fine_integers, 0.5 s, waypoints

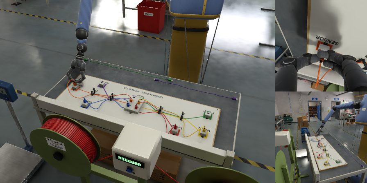R 617 -856 66, 54 -16 -83, 5 99 -16, 0, tips 0 -14 161, 15 -1 156, -15 16 162. Base. Camera 1975 -196 1184, -76 -11 -64, -13 99 0
61736,-85610,6577,83,25606,-2285,0,0,-1401,16124,1517,-127,15626,-1517,1589,16152,0,0,0

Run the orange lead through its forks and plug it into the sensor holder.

61961,-85781,5377,-68,25708,-2490,0,0,522,14702,1517,-550,15305,-1517,-380,15212,-1,-1,2
